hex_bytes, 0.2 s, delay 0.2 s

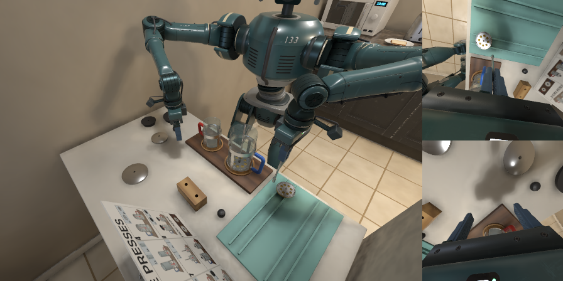R -141 514 611, 0 100 0, -23 0 97, 90. L 210 416 377, -1 100 0, -74 0 -67, 5. Base. Camera 1424, 0 68 73, 100 0 0

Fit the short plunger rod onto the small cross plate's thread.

8008008008008008002F788C7A58727F07F261CFF6800800800
